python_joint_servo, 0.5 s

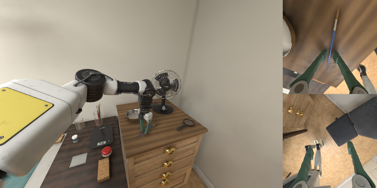R joints 25 137 34 126 -71 48 153, 404 -373 1173, 0 0 -100, 0 -100 0, 124. L joints 136 18 -119 64 -73 22 113, 704 250 910, 0 0 -100, -40 -92 0, 22. Torso joints 381. Camera 222 41 1407, 83 41 -38, 44 -90 0
right.servo_j([0.429, 2.398, 0.597, 2.203, -1.242, 0.844, 2.670])
right.gripper.move(0.124)
left.servo_j([2.369, 0.308, -2.069, 1.125, -1.278, 0.386, 1.977])
left.gripper.move(0.022)
torso.move(0.381)

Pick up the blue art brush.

right.servo_j([0.413, 2.391, 0.594, 2.211, -1.233, 0.828, 2.678])
left.servo_j([2.342, 0.156, -2.179, 0.858, -1.259, 0.533, 1.880])
torso.move(0.387)
